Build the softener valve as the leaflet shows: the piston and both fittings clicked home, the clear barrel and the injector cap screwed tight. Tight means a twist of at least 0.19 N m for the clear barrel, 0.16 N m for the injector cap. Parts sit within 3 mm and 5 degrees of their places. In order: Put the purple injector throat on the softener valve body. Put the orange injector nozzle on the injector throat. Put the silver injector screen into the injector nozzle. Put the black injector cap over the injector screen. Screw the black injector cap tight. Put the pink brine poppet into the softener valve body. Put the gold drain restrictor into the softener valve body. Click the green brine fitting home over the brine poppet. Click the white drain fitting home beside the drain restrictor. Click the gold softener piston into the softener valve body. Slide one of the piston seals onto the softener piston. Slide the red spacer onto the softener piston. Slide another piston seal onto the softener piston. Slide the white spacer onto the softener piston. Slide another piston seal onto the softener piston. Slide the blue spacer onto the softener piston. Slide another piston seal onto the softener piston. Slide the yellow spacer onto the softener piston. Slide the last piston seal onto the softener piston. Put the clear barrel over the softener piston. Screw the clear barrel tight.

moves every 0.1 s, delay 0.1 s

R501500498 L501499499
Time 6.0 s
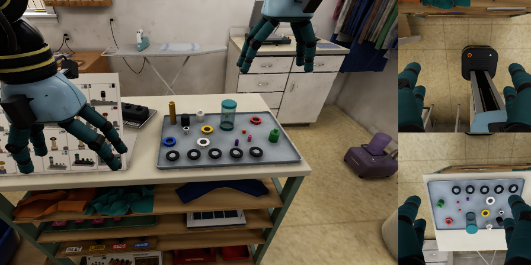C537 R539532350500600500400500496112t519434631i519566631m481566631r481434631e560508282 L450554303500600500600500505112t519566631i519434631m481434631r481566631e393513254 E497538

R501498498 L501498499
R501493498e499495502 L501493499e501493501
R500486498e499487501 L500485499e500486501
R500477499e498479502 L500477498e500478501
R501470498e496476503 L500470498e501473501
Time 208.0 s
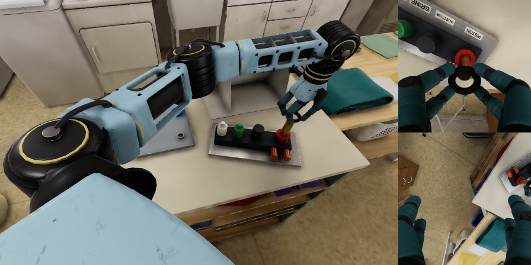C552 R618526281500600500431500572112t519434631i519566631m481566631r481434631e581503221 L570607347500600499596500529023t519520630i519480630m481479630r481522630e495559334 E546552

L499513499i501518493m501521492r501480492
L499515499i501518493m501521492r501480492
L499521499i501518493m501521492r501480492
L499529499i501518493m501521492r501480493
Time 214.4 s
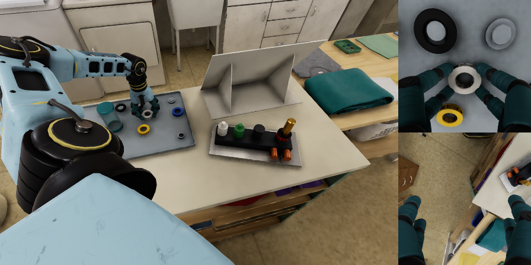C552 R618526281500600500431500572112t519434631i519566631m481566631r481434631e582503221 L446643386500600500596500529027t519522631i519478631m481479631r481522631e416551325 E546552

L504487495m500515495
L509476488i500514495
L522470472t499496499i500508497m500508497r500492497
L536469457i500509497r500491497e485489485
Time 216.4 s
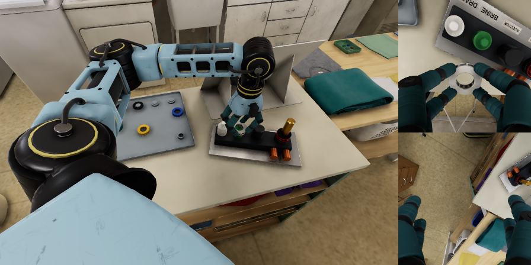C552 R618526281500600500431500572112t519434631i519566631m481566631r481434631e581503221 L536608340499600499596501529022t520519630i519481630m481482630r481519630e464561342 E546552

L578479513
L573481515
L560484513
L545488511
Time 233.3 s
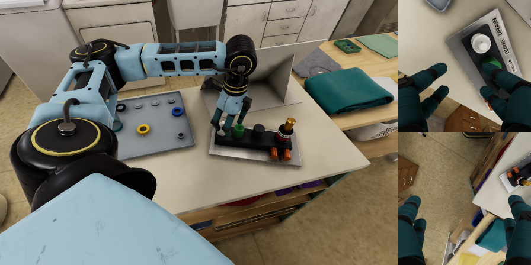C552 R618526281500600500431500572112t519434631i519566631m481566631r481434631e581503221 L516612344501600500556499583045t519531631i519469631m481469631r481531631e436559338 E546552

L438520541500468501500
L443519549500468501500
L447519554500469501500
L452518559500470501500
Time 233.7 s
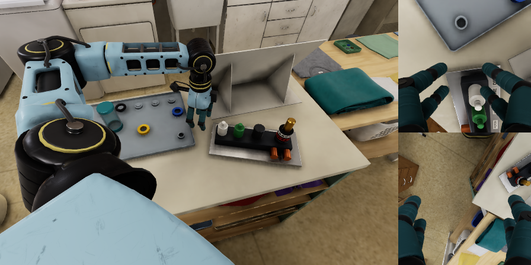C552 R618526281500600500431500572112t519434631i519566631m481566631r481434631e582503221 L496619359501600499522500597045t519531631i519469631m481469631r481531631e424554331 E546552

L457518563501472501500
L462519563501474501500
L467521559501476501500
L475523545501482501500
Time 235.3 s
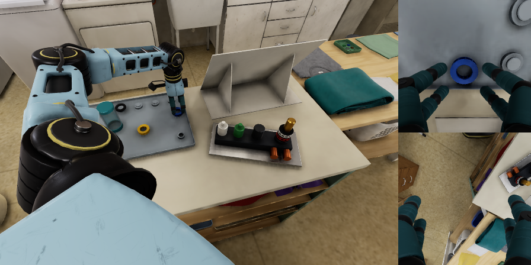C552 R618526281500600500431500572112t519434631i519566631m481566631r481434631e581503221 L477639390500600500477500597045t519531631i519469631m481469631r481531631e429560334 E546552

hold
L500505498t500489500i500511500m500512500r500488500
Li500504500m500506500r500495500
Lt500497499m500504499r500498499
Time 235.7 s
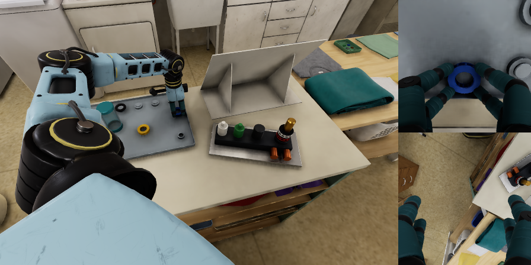C552 R618526281500600500431500572112t519434631i519566631m481566631r481434631e581503221 L477643389501600500477500597026t519520632i519479631m481479632r481521631e430561334 E546552

Lt500492497i500508497m500510496r500491497
Lt500488496i500515495m500517494r500484494
Lt500487495i500517494m500518493r500482493
L500492498r500484494
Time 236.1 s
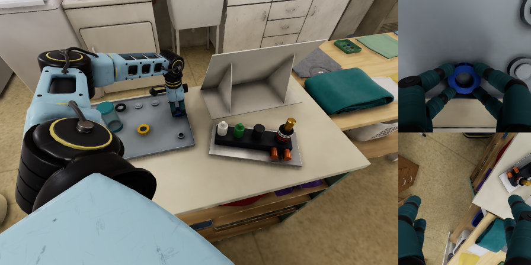C552 R618526281500600500431500572112t519434631i519566631m481566631r481434631e581503221 L477643389501600500477500597022t519518631i519480630m481481631r481519630e430561334 E546552

L501480496t499489496
L506466487
L514457472500501500500
L522457455500503500500
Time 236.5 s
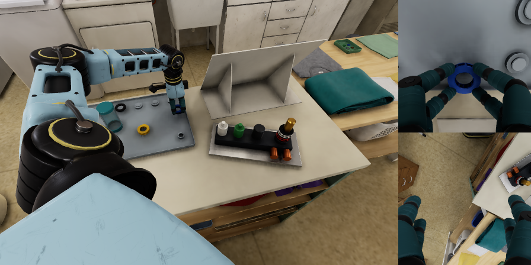C552 R618526281500600500431500572112t519434631i519566631m481566631r481434631e581503221 L478634386501600500477500597022t519518631i519480630m481481631r481518630e426558332 E546552

L529463442500504500500
L535471435499505500500
L541476433499505500500
L546478435498505500500
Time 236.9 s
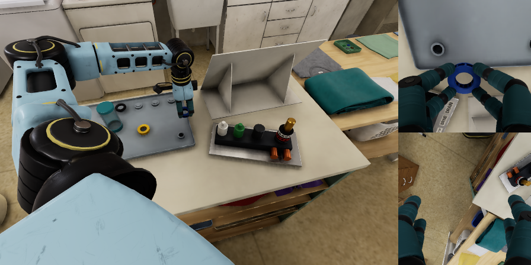C552 R618526281500600500431500572112t519434631i519566631m481566631r481434631e582503221 L489624367501600501482499598022t519518631i519480630m481481631r481518630e423554331 E546552

L552478439499505500500e523508514
L557477446499505500500
L562476452499506500500
L567475461499506500500
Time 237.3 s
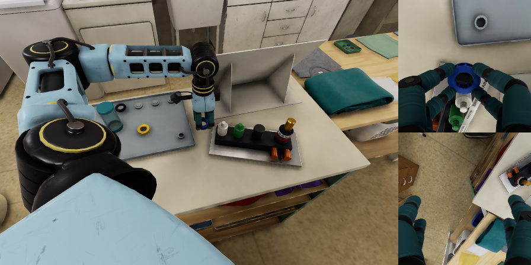C552 R618526281500600500431500572112t519434631i519566631m481566631r481434631e582503221 L507617349500600501488499599022t519518631i519480630m481481631r481518630e432558336 E546552

L572475469499506500500
L575476479500505500500
L577476487500505500500
L577477495500505499500
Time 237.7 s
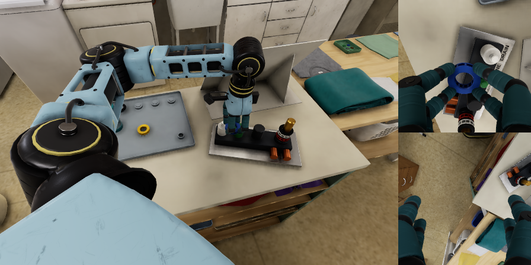C552 R618526281500600500431500572112t519434631i519566631m481566631r481434631e581503221 L531609341500600500494500600022t519518631i519480630m481481631r481518630e455563342 E546552

L577478502500505499500
L576479508501505499500
L573480512501505499500
L564483512501504499500
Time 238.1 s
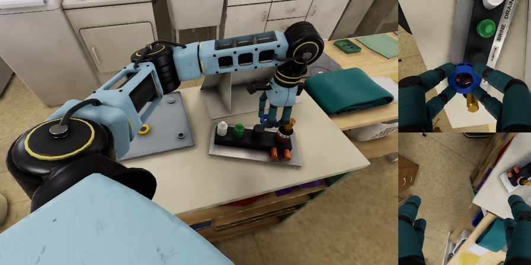C552 R618526281500600500431500572112t519434631i519566631m481566631r481434631e581503221 L557602343499600499500501600022t519518631i519480630m481481631r481518630e482561339 E546552

L550486511502503499500
L532491507502502498500
L516494504
hold
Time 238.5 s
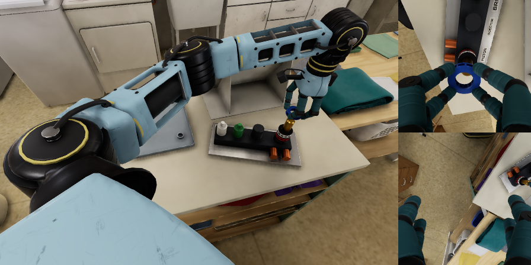C552 R618526281500600500431500572112t519434631i519566631m481566631r481434631e580502221 L570598346499600499502501600022t519518631i519480630m481481631r481518630e495556334 E546552

hold
L499500501
hold
R499500498 L499502500
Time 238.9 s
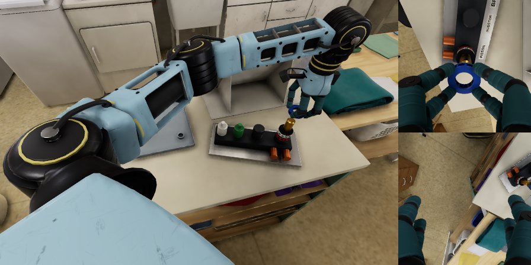C552 R618526281500600500431500572112t519434631i519566631m481566631r481434631e581503221 L571598346500600500503500600022t519518631i519480630m481481631r481518630e496556333 E546552

L499510500500500499500
L499520501499500498500
L499523502
L499522501
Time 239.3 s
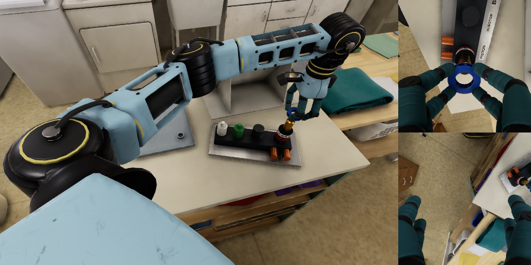C552 R618526281500600500431500572112t519434631i519566631m481566631r481434631e581503221 L571603347502600499503501600022t519518631i519480630m481481631r481518630e495559334 E546552

L499516500
L499514499
L499517499
L499523499
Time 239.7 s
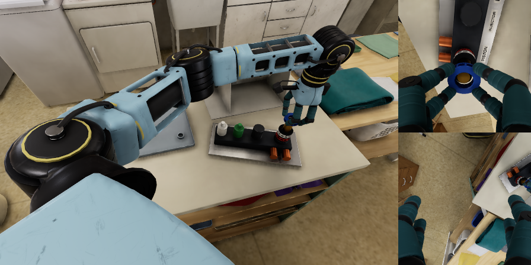C552 R618526281500600500431500572112t519434631i519566631m481566631r481434631e581503221 L571609347502600499503501600022t519518631i519480630m481481631r481518630e494561334 E546552

L499528500
L499526500
L499518499
Lt499490497i501517494m501518493r501485495
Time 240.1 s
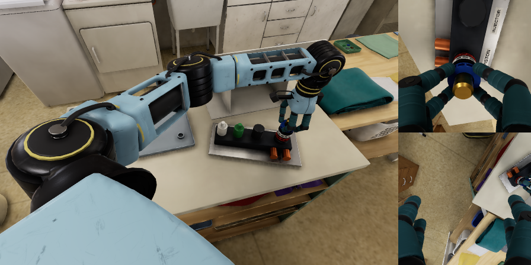C552 R618526281500600500431500572112t519434631i519566631m481566631r481434631e581503221 L571617347502600499502501600022t519518630i519480630m481481631r481518630e494564333 E546552

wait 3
Lt500495498i500508497m500509497r500492497
Lt500499500i500499500m500499500r500499500
Lt500502500i500498500m500498500r500502500
Lt500504500i500496500m500496500r500504500
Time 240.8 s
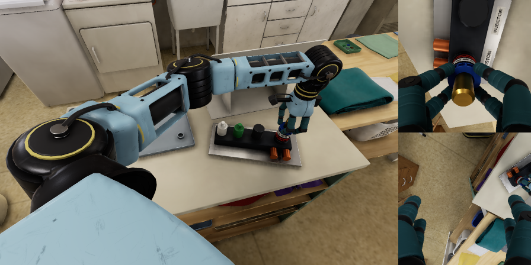C552 R618526281500600500431500572112t519434631i519566631m481566631r481434631e581503221 L571618347502600499502501600024t519519631i519479630m481479631r481519631e494565333 E546552

Lt500511500i500491500m500491500r500510500
Lt499512500i500489500m500490500r500511500
Lt499508500i500493500m500493500r500508500
Lt499502500i500498500m500498500r500503500
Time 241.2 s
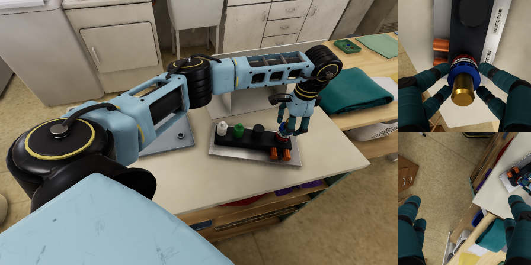C552 R618526281500600500431500572112t519434631i519566631m481566631r481434631e581503221 L571618347502600499502501600043t519530631i519470631m481471631r481528631e494565333 E546552

L499492499t500499500
L499479499
L490467500500502500500
L473461501500506500500
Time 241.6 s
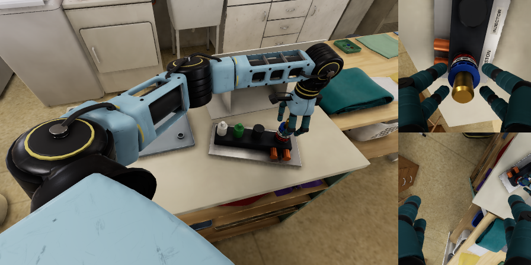C552 R618526281500600500431500572112t519434631i519566631m481566631r481434631e581503221 L571615347502600499503501600044t519530631i519469631m481470631r481530631e493563334 E546552

L452467503500510500500t500501500i500499500m500499500r500501500
L434480504500514501500
L422493506500516501500
L417501507500518501500
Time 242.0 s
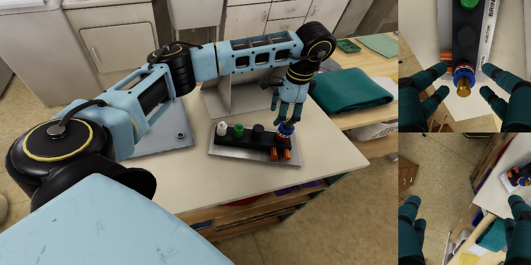C552 R618526281500600500431500572112t519434631i519566631m481566631r481434631e581503221 L555605348503600500514500599045t519530631i519469631m481470631r481530631e475561341 E546552

L416504509499518501500
L417504510499518502500
L417505511499518502500
L417504513499519502500
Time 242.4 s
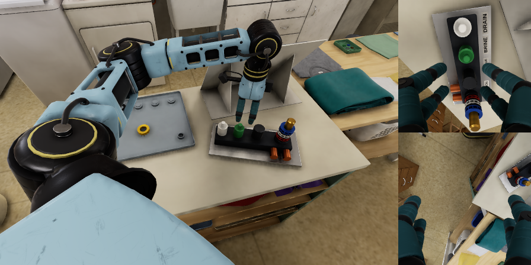C552 R618526281500600500431500572112t519434631i519566631m481566631r481434631e581503221 L529606352503600500534499594046t519531631i519469631m481469631r481531631e449560341 E546552

L417505515500519502500
L418504517500519502500
L419504519500519501500
L419503520500518501500
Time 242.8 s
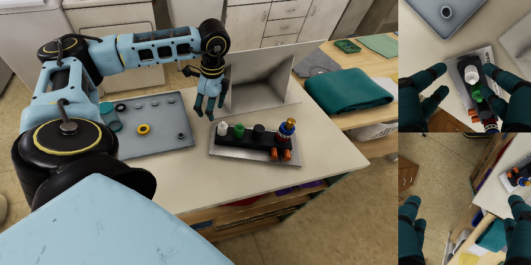C552 R618526281500600500431500572112t519434631i519566631m481566631r481434631e581503221 L502608357502600500553499585046t519531631i519469631m481469631r481531631e425553333 E546552

L420503522500518501500
L421503524500518501500
L422503527501518501500e470483469
L422504528501518501500e477485472
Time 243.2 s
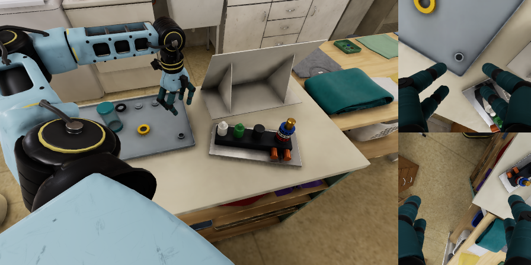C552 R618526281500600500431500572112t519434631i519566631m481566631r481434631e582503221 L476609366501600499570500572046t519531631i519469631m481469631r481531631e411545321 E546552

L423504530501518501500e483490478
L424504531501519501500e489494485
L425503534501519501500
L426503536501518501500
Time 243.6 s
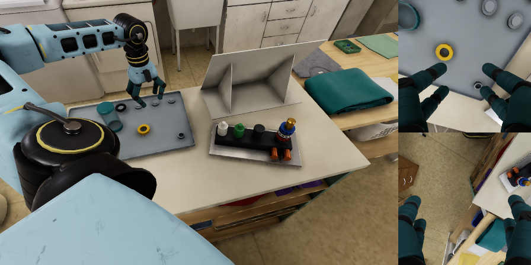C552 R618526281500600500431500572112t519434631i519566631m481566631r481434631e582503221 L450611376501600499583500556046t519531631i519469631m481469631r481531631e406542314 E546552

L427507537501518501500
L430514537501517501500
L439527533502516501500
L452544526502512501500
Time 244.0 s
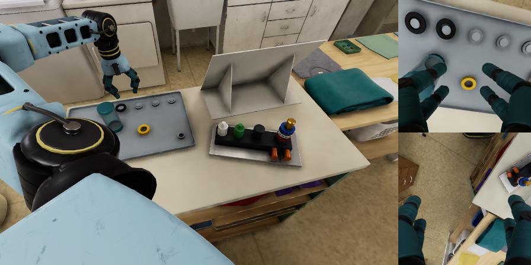C552 R618526281500600500431500572112t519434631i519566631m481566631r481434631e582503221 L426614389501600499593499538046t519531631i519469631m481469631r481531631e409544317 E546552

L468550517502508501500
L483547509
L493533503
L499518500501501501500
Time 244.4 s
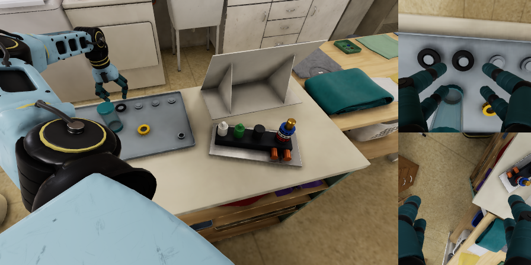C552 R619526281500600500431500572112t519434631i519566631m481566631r481434631e582503221 L416630395501600499596499529046t519531631i519469631m481469631r481531631e413549323 E546552

hold
hold
hold
hold
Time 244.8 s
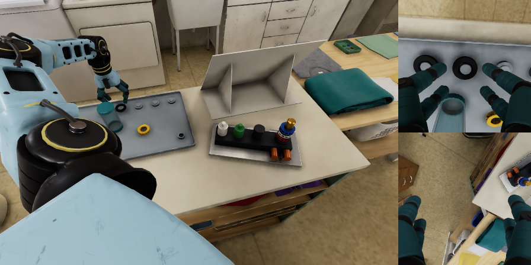C552 R618526281500600500431500572112t519434631i519566631m481566631r481434631e582503221 L415633395500600500596500529046t519531631i519469631m481469631r481531631e414549323 E546552

hold
hold
L502499498
hold
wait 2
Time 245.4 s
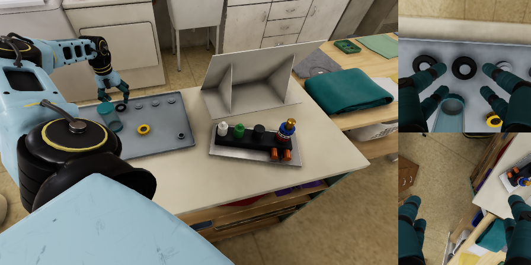C552 R618526281500600500431500572112t519434631i519566631m481566631r481434631e582503221 L416633395500600500596500529046t519531631i519469631m481469631r481531631e414549323 E546552

L500511497
L500522497
L499528497
L500525498t500494500i500505500m500506500r500494500
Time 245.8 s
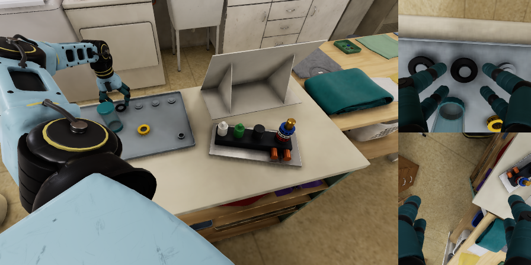C552 R618526281500600500431500572112t519434631i519566631m481566631r481434631e582503221 L416639395501600500596500529046t519531631i519469631m481469631r481531631e415551325 E546552

L500516498501500501500t500488500i500511500m500512500r500488500
Lt500488500i500511500m500512500
Lt500495500i500510500m500505500r500495500
Li500499500
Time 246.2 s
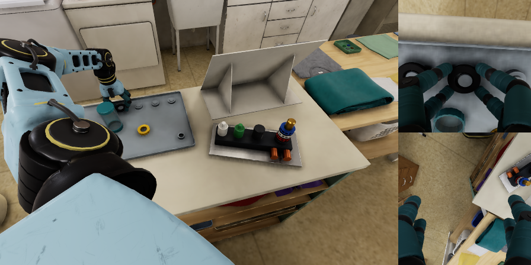C552 R618526281500600500431500572112t519434631i519566631m481566631r481434631e582503221 L416643394500600500596500529029t519522631i519477631m481477632r481522631e416552326 E546552

Lt500494498i500507498m500509497r500492498
Lt500488496i500515495m500518494r500484495
Lt500485494i500521492m500523491r500478492
L500497499t500486495r500480492
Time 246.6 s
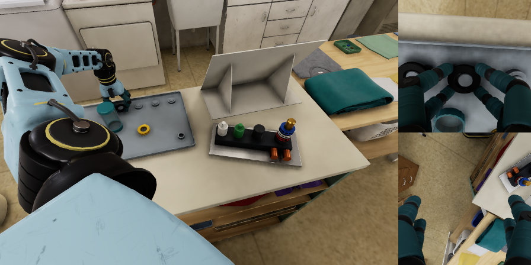C552 R618526281500600500431500572112t519434631i519566631m481566631r481434631e582503221 L416643394500600500596500529026t519520631i519478631m481479631r481520631e416552326 E546552

L500486499
L500471498
L504451495
L510436492
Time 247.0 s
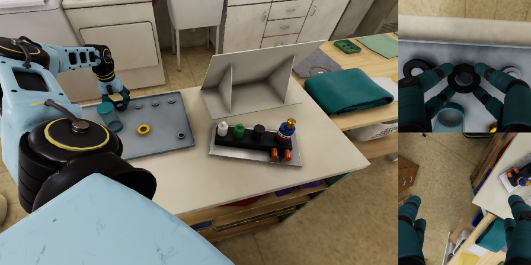C552 R618526281500600500431500572112t519434631i519566631m481566631r481434631e582503221 L416635394500600500596500529026t519520630i519478631m481479631r481520631e414549323 E546552

L522431485e480483477
L535435478
L550450470
L561466464
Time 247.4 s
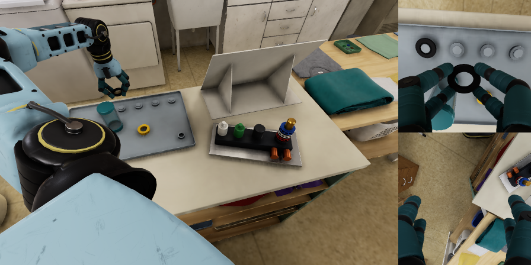C552 R619526281500600500431500572112t519434631i519566631m481566631r481434631e582503221 L426614389499600501596500529026t519520630i519478631m481479631r481520631e407543315 E546552

L569480460
L572487459
L574490460
L575490461e509508514
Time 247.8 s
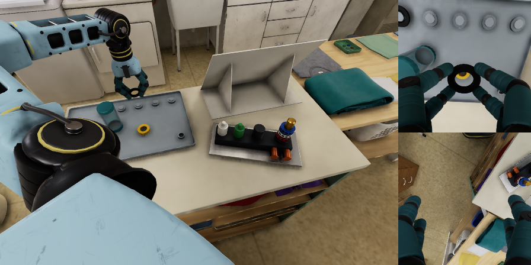C552 R618526281500600500431500572112t519434631i519566631m481566631r481434631e582503222 L449608376499600502596501529026t519520630i519478631m481479631r481520631e406541313 E546552

L577491464e514513521
L578490466e521516528
L579491468e529520535
L579491470
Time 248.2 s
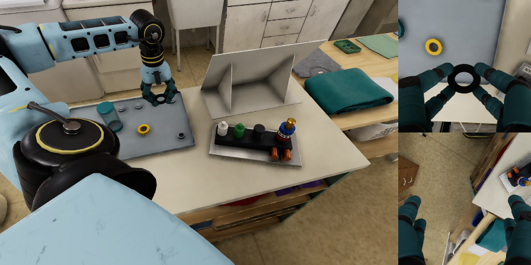C552 R618526281500600500431500572112t519434631i519566631m481566631r481434631e582503221 L474606366499600501596501529026t519520630i519478631m481479631r481520631e412545321 E546552

L579491472
L579490474
L580490475
L581490477
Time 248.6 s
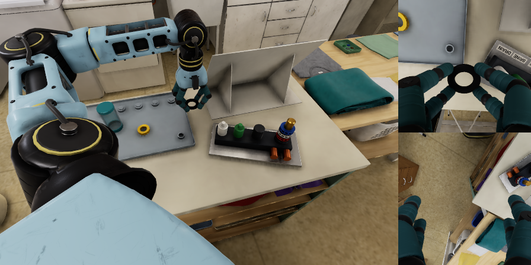C552 R618526281500600500431500572112t519434631i519566631m481566631r481434631e581503221 L500603357499600501596501529026t519520630i519478631m481479631r481520631e428554334 E546552

L581490479t499489496i501519493m501519493r501483493
L581490481t499487496i501521492m501521492r501481493e578511521
L581491483i501521492m501521492r501481493e578508513
L581491485m501521492r501481493e581502506
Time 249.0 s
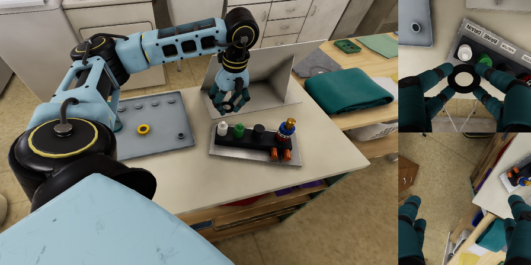C552 R618526281500600500431500572112t519434631i519566631m481566631r481434631e581503221 L527600351499600500596501529026t519520630i519478631m481479631r481520631e453559342 E546552

L582490487m501521492r501481493
L582491488
L580493490
L574497492
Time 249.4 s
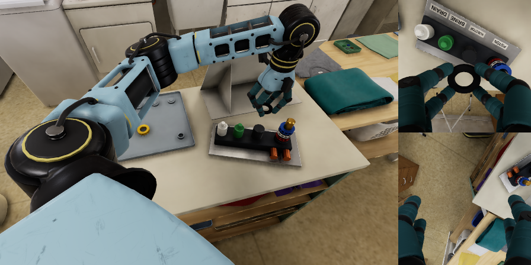C552 R618526281500600500431500572112t519434631i519566631m481566631r481434631e581502221 L554597348499600499596502529026t519520630i519478631m481479631r481520631e480558340 E546552

L558505494
L539511496
L519511498
hold
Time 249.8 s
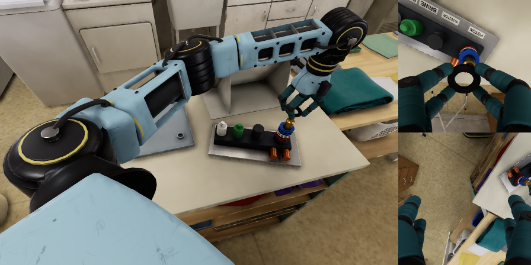C552 R618526281500600500431500572112t519434631i519566631m481566631r481434631e580502221 L570600346499600500596502529026t519520630i519478631m481479631r481520631e495556333 E546552

hold
Lt499492497i501514495m501515495r501487495
L499500500i501514495m501515495r501487495
Li501514495m501515495r501487495
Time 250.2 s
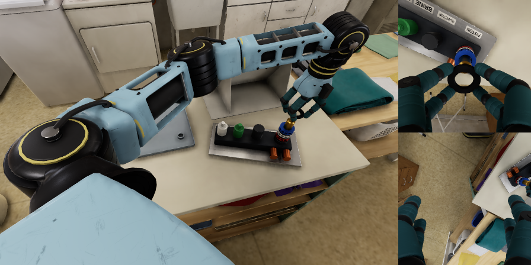C552 R618526281500600500431500572112t519434631i519566631m481566631r481434631e581502221 L571600346500600500596500529027t519521630i519478630m481479631r481520631e496557333 E546552

L500505500i501514495m501514495r501487495
L500514500i501514496m501514496r501487496
L500520501i501514496m501514496r501487496
L499521500i501514496m501514496r501486496
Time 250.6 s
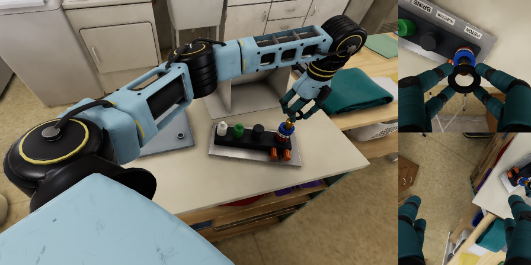C552 R618526281500600500431500572112t519434631i519566631m481566631r481434631e581502221 L571604347500600500596500529027t519521630i519478630m481479631r481520631e496558333 E546552

L499518500t500491498i501514496m501515495r501486496
L499513500i501514495m501515495r501487495
L499512499i501514495m501515495r501487495
L499514499i501514495m501515495r501487495
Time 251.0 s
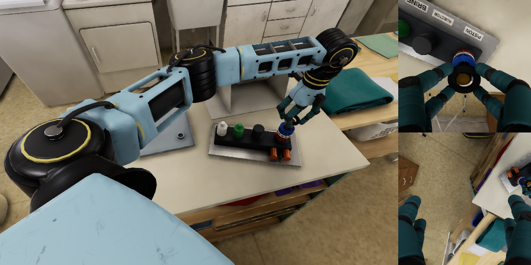C552 R618526281500600500431500572112t519434631i519566631m481566631r481434631e581502221 L571609347500600500596500529027t519521631i519478630m481479631r481520630e496560333 E546552

L499518499i501514495m501515495r501487495
L499523500t499489497i501516495m501516495r501484495
L500522501t499487496i501517494m501518494r501482494
Li501519494m501519493r501481493
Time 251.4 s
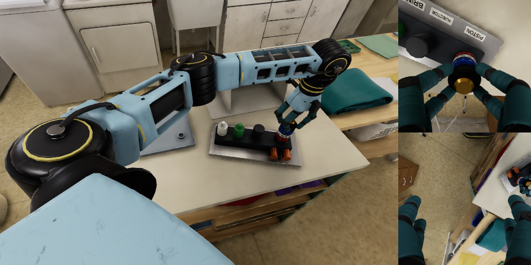C552 R618526281500600500431500572112t519434631i519566631m481566631r481434631e581503221 L571616347499600500596501529026t519520631i519478630m481479631r481520630e496563332 E546552

Lt499487496i501520493m501521492r501481493
Li501521493m501521492r501481493
Lt499489496i501518494m501518493r501485494
Lt499491498i501514496m501515495r501488496
L499500499499500500500t500494498i501511497m501511497r501491497
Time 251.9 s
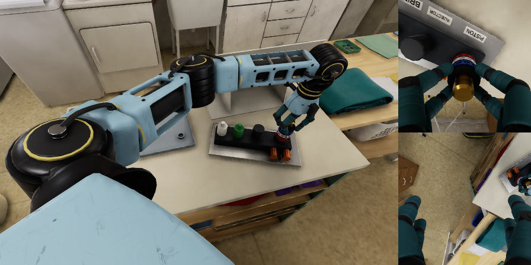C552 R618526281500600500431500572112t519434631i519566631m481566631r481434631e581503221 L571617347500600500596500529027t518520631i519478630m481479631r481520630e496564333 E546552

Lt500498499i500504499m500504499r500497499
Lt500501500i500499500m500499500r500501500
Lt500503500i500497500m500497500r500503500
Lt500505500i500495500m500495500r500504500
